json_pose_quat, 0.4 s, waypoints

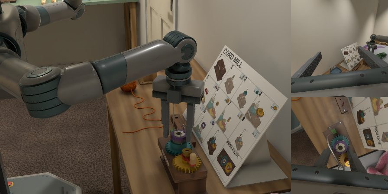R 576 -557 139, 0 1 -100, 84 -54 0, 54. L 499 158 469, 68 -73 -7, -72 -68 12, 128. Base. Camera 320 -1430 727, 17 87 -46, 98 -20 -2
{"right": {"position": [0.576, -0.557, 0.139], "rotation": [0.004, -0.877, -0.480, -0.005], "gripper": 0.054}, "left": {"position": [0.499, 0.158, 0.469], "rotation": [0.311, 0.688, -0.251, 0.606], "gripper": 0.128}, "base": [0.000, 0.000, 0.000]}

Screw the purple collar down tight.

{"right": {"position": [0.584, -0.558, 0.139], "rotation": [0.007, -0.533, -0.846, -0.001]}}
